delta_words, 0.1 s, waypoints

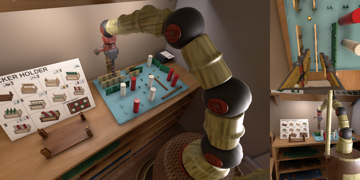R -117 532 674, 0 100 1, 55 0 -84, 26. Base. Camera 1458, 5 72 69, 100 -7 0

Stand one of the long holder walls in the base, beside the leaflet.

R down 10 B500499500
